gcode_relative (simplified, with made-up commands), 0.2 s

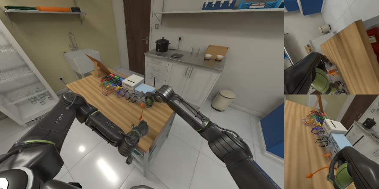R 538 113 180, -2 20 -98, 90 43 7, 0, tips 18 38 105, 20 48 108, 7 46 63, -10 44 55, -22 42 51. L 434 144 89, 70 54 -47, -48 84 25, 34, tips 15 -14 124, 15 -83 125, 7 -44 74, -10 -40 66, -21 -39 60. Base. Head 16 39. Camera 107 25 629, 75 21 -63, 27 -96 0

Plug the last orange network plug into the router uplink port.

T1 G91 G1 X0.0 Y0.0 Z0.0 A0.0 B0.0 C0.0 S0.2
T2 G91 G1 X0.0 Y0.0 Z0.0 A0.0 B0.0 C0.0 S20.1
T2 M100 (thumb) -0.1 -5.2 0.1
T2 M100 (index) 0.0 7.3 -0.1
